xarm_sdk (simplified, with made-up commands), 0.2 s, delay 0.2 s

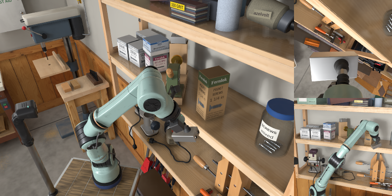R 53 -535 1606, 27 -53 -81, 2 -83 55, 0. Camera -533 -572 2136, 79 23 -56, 24 -97 -7
arm.set_servo_cartesian([53.0, -534.7, 1606.1, 145.7, -12.4, 9.6])
arm.set_gripper_position(0)

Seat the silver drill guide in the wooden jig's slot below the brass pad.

arm.set_servo_cartesian([75.3, -498.2, 1611.1, 140.0, -5.5, 25.0])
